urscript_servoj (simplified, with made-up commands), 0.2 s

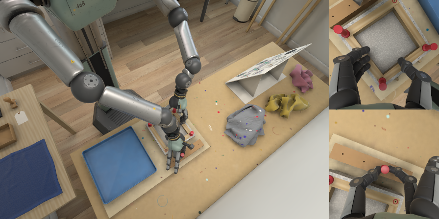R joints 67 8 -106 43 -38 -23 -157, 737 -111 870, 49 -5 -87, 14 -98 14, 10, tips 0 -14 145, 23 100 131, 0 14 147, -23 100 131. L joints 42 20 -58 72 -56 -29 143, 587 8 892, 20 -41 -89, -84 -54 6, 65, tips 0 42 145, 23 -41 146, 0 -41 146, -23 -41 146. Torso joints 912. Camera 759 -347 1751, -26 38 -89, 76 65 5
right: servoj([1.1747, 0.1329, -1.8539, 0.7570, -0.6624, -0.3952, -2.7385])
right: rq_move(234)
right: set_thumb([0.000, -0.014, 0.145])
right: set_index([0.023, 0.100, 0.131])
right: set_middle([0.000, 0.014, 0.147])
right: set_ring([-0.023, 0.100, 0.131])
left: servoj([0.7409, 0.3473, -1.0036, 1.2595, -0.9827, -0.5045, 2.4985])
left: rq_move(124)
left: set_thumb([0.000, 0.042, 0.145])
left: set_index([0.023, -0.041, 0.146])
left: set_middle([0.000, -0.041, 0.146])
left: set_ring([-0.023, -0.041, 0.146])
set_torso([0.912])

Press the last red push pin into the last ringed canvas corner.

right: servoj([1.1745, 0.1325, -1.8539, 0.7560, -0.6623, -0.3950, -2.7387])
right: rq_move(255)
right: set_thumb([0.000, 0.013, 0.129])
right: set_index([0.023, 0.096, 0.134])
right: set_middle([0.000, -0.025, 0.120])
right: set_ring([-0.023, 0.096, 0.135])
left: rq_move(123)
left: set_thumb([0.000, 0.043, 0.145])
left: set_index([0.023, -0.040, 0.147])
left: set_middle([0.000, -0.040, 0.147])
